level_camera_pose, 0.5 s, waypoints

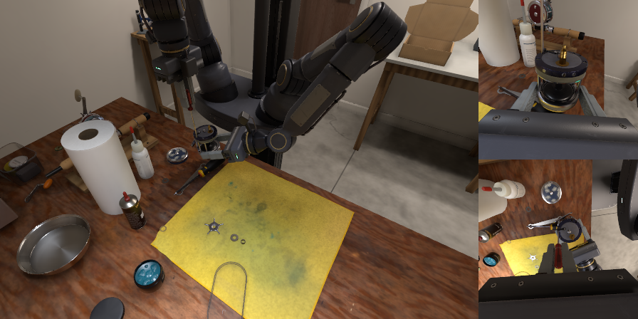R -132 355 591, 8 100 -3, 61 -3 79, 11. L -89 522 606, -90 34 25, 27 0 96, 69. Base. Camera 594, 0 69 73, 100 0 0
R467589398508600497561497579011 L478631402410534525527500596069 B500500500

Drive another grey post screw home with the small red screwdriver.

R468589398508600498596492474000 L478630401409533525527500596059
